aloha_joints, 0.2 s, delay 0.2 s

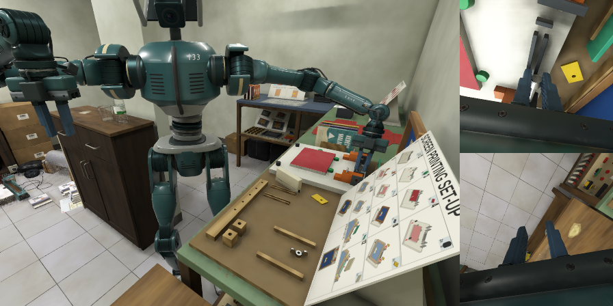R joints 96 63 -76 122 -78 104 -120, 367 -254 293, 1 0 -100, -1 100 0, 29. L joints 115 108 -131 68 -71 71 96, 239 664 59, 20 -24 -95, 66 75 -5, 16. Torso joints 474. Base. Camera 885 87 450, -90 10 -42, 12 99 -1
[2.003, 1.886, -2.289, 1.193, -1.239, 1.241, 1.671, 0.15, 1.667, 1.101, -1.319, 2.124, -1.358, 1.824, -2.091, 0.27, 0.474, 0.000, 0.000, 0.000]

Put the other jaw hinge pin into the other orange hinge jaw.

[2.038, 1.729, -2.476, 1.003, -1.041, 1.348, 1.613, 0.00, 1.667, 1.099, -1.320, 2.124, -1.358, 1.824, -2.090, 0.27, 0.474, 0.000, 0.000, 0.000]
